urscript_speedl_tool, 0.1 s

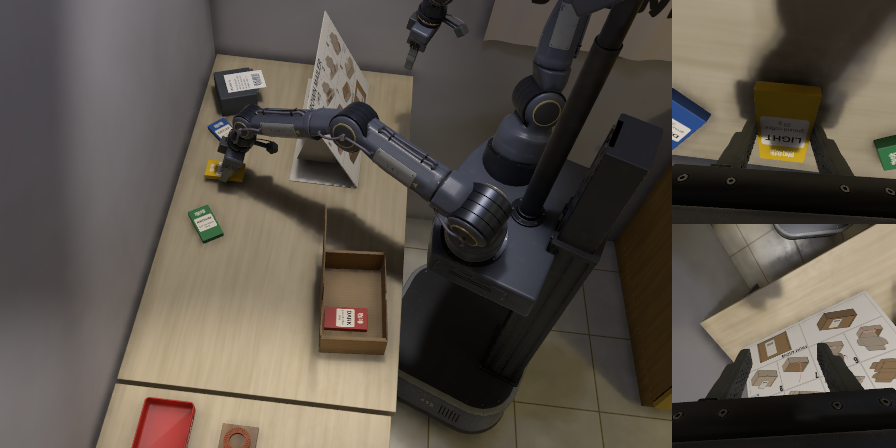R 274 1168 1380, -12 99 6, -48 0 -88, 70. L -220 1450 1213, -34 94 9, -11 6 -99, 57. Base. Camera 1485, 5 81 58, 100 -6 0

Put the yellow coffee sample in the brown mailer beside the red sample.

speedl(in_tool([0.000, 0.000, 0.000, 0.00, 0.00, 0.00]), a=5) # right
rq_move(94) # right
speedl(in_tool([0.098, 0.091, -0.177, 0.00, 0.00, 0.00]), a=5) # left
rq_move(131) # left
set_base([0.000, 0.000, 0.00])
